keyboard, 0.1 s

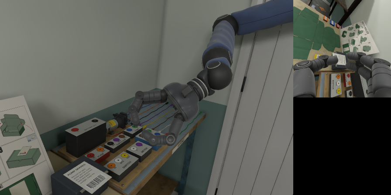R -2 244 448, -79 52 -33, -61 -58 54, 20, tips 0 -22 158, 15 21 160, -15 21 160. Base. Camera 1304, 3 33 94, 100 -8 0

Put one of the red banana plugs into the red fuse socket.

> a1 f6 w8 k3 e5 l1 x1
